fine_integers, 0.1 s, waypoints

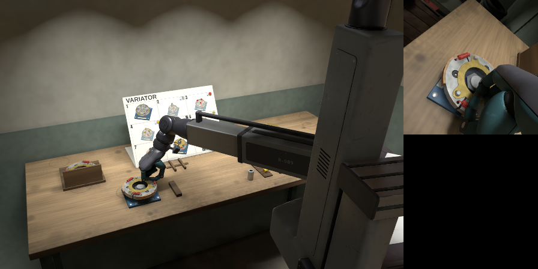R 514 512 894, 0 -17 -98, -14 97 -17, 0, tips 18 39 104, 21 48 99, 7 32 72, -8 29 65, -17 31 58. Base. Camera -611 586 1674, 87 -19 -46, -21 -98 2
51422,51200,89436,2189,-31115,2745,0,1808,3938,10360,2097,4842,9861,660,3248,7233,-798,2891,6523,-1750,3057,5801,0,0,0

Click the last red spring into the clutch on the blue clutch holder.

51428,51289,89384,2244,-31130,2602,0,1745,3141,10443,2000,6255,10509,661,3435,8146,-830,2986,7057,-1744,3108,6326,4,-30,2
